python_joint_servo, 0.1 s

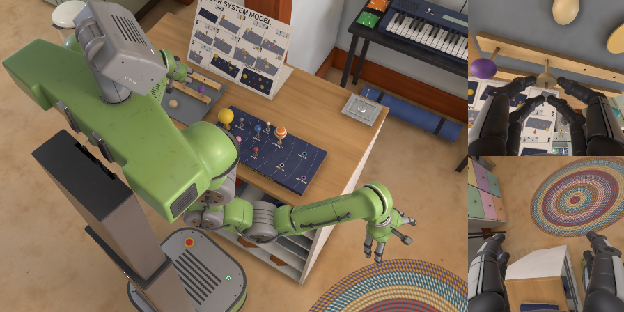R joints 52 -10 54 85 132 132 -94, 378 -574 1076, 26 -33 -91, -96 6 -29, 126, tips 18 -74 147, 18 74 147, -18 74 147, -18 -74 147. L joints 26 -11 20 103 151 96 61, 491 395 939, 47 23 -85, -43 90 0, 31, tips 18 24 146, 18 -23 147, -18 -9 147, -18 9 147. Torso joints 815. Base. Camera -215 -575 2260, 36 37 -85, 67 -74 -3
right.servo_j([0.902, -0.171, 0.943, 1.485, 2.298, 2.301, -1.638])
right.gripper.move(0.126)
right.move_thumb(0.018, -0.074, 0.147)
right.move_index(0.018, 0.074, 0.147)
right.move_middle(-0.018, 0.074, 0.147)
right.move_ring(-0.018, -0.074, 0.147)
left.servo_j([0.450, -0.197, 0.341, 1.805, 2.636, 1.675, 1.061])
left.gripper.move(0.031)
left.move_thumb(0.018, 0.024, 0.146)
left.move_index(0.018, -0.023, 0.147)
left.move_middle(-0.018, -0.009, 0.147)
left.move_ring(-0.018, 0.009, 0.147)
torso.move(0.815)
base.move(0.000, 0.000, 0.000)

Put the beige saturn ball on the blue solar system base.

left.gripper.move(0.029)
left.move_index(0.018, -0.020, 0.146)
left.move_middle(-0.018, -0.007, 0.146)
left.move_ring(-0.018, 0.008, 0.146)
